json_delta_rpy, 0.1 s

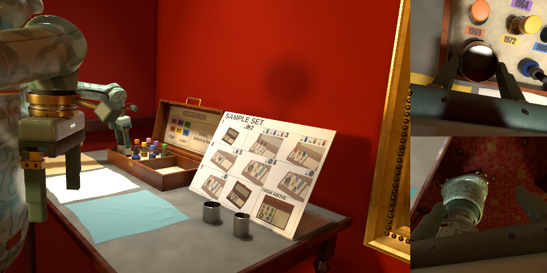R 352 -213 1009, 0 0 -100, 0 -100 0, 110. L 245 674 887, 14 12 -98, 64 -77 0, 57. Base. Camera 557 -681 1200, 2 98 -19, 100 -1 5

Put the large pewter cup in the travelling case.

{"left": {"position": {"x": 0.2, "y": 0.1, "z": -1.5}, "grip": 0.46}}
